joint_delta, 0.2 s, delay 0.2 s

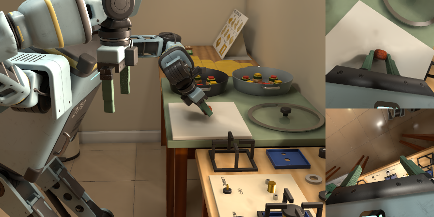R joints 28 118 33 116 -49 102 -140, 339 -366 311, 0 0 -100, 0 100 0, 110. L joints 112 51 -93 131 47 -102 -68, 484 269 42, 50 35 -80, 57 -82 -1, 34. Torso joints 382. Base. Camera 606 -1213 629, -18 91 -36, 98 19 0

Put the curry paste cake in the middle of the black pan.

L507527570418702565401498
